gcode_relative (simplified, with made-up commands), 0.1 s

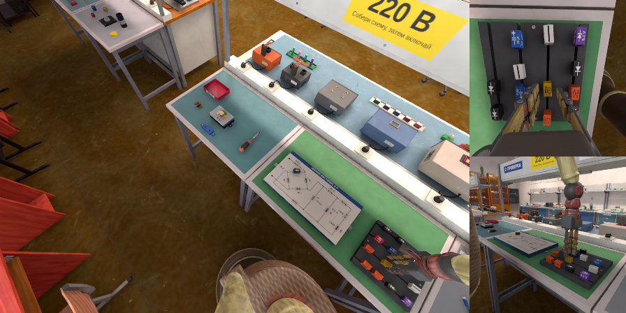R 560 -170 77, 0 0 -100, -98 -22 0, 40. Base. Camera 15 241 1055, 26 38 -89, 82 -57 0

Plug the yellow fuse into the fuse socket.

G91 G1 X0.1 Y-0.1 Z-7.8
